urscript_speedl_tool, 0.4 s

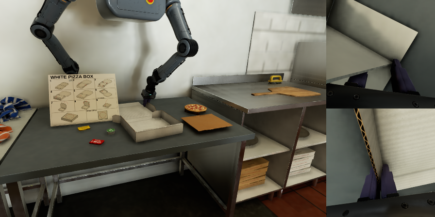R -122 443 1430, -27 92 29, -86 -10 -50, 10. L -589 427 1202, -6 93 -35, -60 24 76, 43. Base. Camera 461, 1 31 95, 100 -2 0

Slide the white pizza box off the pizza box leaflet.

speedl(in_tool([0.002, -0.002, -0.003, 0.01, -0.02, 0.02]), a=5) # right
rq_move(254) # right
speedl(in_tool([0.000, 0.000, 0.000, 0.00, 0.00, 0.00]), a=5) # left
rq_move(146) # left
set_base([0.000, 0.000, 0.000])
